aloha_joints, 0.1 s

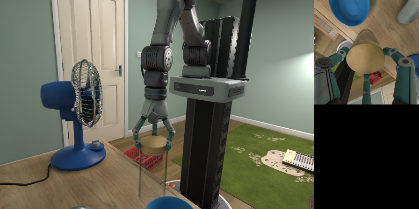R joints -15 52 103 24 95, 424 100 182, 1 0 -100, 18 -98 0, 75, tips 0 -47 122, 37 22 123, -37 21 123. Torso joints 634. Camera 764 416 402, -72 -65 -23, -68 73 4
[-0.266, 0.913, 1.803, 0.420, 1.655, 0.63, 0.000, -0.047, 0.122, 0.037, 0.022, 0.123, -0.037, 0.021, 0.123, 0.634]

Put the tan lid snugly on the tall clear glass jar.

[-0.269, 0.918, 1.801, 0.419, 1.659, 0.67, 0.000, -0.051, 0.122, 0.041, 0.023, 0.123, -0.040, 0.023, 0.123, 0.634]
